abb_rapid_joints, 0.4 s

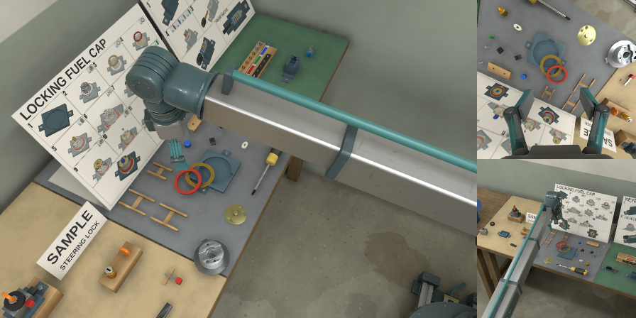R joints 22 98 238 205 -6 -102 -24, 855 -350 155, -10 -6 -99, -3 100 -6, 80. Torso joints 589. Base. Camera 748 157 828, -2 -58 -81, -100 2 1
MoveAbsJ [22.1,98.0,237.9,205.3,-5.6,-102.1,-24.4], vmax, fine, tool0;
g_MoveTo 80.0;
Set_torso [588.9];
Set_base [0.0,0.0,0.0];

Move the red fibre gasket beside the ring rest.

MoveAbsJ [20.7,90.6,245.0,213.4,-11.2,-98.7,-23.9], vmax, fine, tool0;
